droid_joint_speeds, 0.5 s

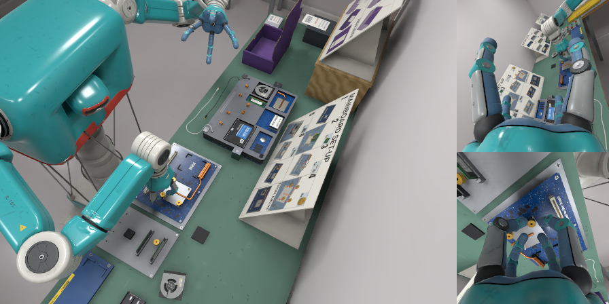R joints 67 42 -57 114 -101 101 164, 395 -134 59, -1 0 -100, -12 99 0, 27, tips 0 -20 123, 20 0 123, 0 20 123, -21 0 123. L joints 17 58 16 128 -58 55 -118, 380 231 315, 31 -95 -7, -95 -31 5, 126, tips 0 73 123, 73 0 123, 0 -73 123, -73 0 123. Torso joints 377. Base. Camera 661 -440 866, -14 53 -84, 92 37 8

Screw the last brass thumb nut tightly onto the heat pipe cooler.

[0.00, 0.00, 0.00, 0.00, 0.00, 0.00, 0.00, 0.12, 0.000, -0.097, 0.004, 0.144, 0.000, -0.021, 0.000, 0.096, 0.003, -0.141, 0.000, -0.021, 0.00, 0.00, 0.00, 0.00, 0.00, 0.00, 0.00, 0.00, 0.000, 0.000, 0.000, 0.000, 0.000, 0.000, 0.000, 0.000, 0.000, 0.000, 0.000, 0.000, 0.000, 0.000, 0.000, 0.000]
